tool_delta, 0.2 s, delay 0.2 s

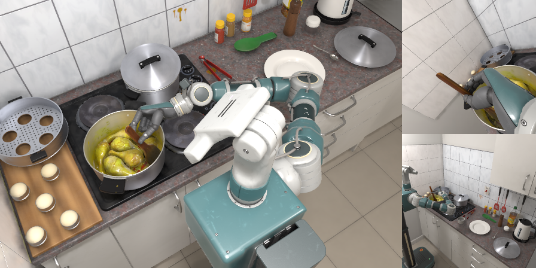R -182 857 584, -40 28 -87, -91 0 41, 2, tips 14 38 124, 23 56 125, 6 55 125, -10 43 56, -22 42 51. Base. Camera 1084, 0 82 57, 100 1 0

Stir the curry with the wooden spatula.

R506510521484500505498t502528487i497486494m499482489r500500500l500500500 B500500500
